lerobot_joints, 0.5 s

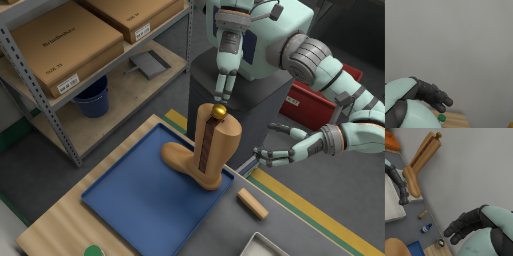R joints 147 15 -81 60 132 -84 73, 405 234 472, 3 5 -100, 82 57 5, 50, tips 13 8 105, 18 71 105, 3 70 105. L joints -14 72 57 124 130 -64 79, 383 351 395, 27 -89 -37, -96 -28 -2, 63, tips 13 -1 105, 18 -76 106, 3 -77 105. Torso joints 226. Camera 739 477 934, -39 -38 -84, -75 65 6
{"right_j1.pos": 147.0, "right_j2.pos": 14.6, "right_j3.pos": -80.7, "right_j4.pos": 59.8, "right_j5.pos": 132.5, "right_j6.pos": -83.8, "right_j7.pos": 72.6, "right_grip.pos": 62, "right_thumb_x.pos": 12.8, "right_thumb_y.pos": 7.8, "right_thumb_z.pos": 104.5, "right_index_x.pos": 17.6, "right_index_y.pos": 70.9, "right_index_z.pos": 105.4, "right_middle_x.pos": 3.4, "right_middle_y.pos": 70.4, "right_middle_z.pos": 105.2, "left_j1.pos": -14.1, "left_j2.pos": 72.1, "left_j3.pos": 56.8, "left_j4.pos": 124.1, "left_j5.pos": 129.5, "left_j6.pos": -64.3, "left_j7.pos": 79.3, "left_grip.pos": 78, "left_thumb_x.pos": 12.8, "left_thumb_y.pos": -1.5, "left_thumb_z.pos": 104.9, "left_index_x.pos": 17.9, "left_index_y.pos": -76.5, "left_index_z.pos": 105.7, "left_middle_x.pos": 3.2, "left_middle_y.pos": -77.3, "left_middle_z.pos": 105.0, "t1.pos": 226.3}

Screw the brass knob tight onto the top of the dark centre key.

{"done": true}
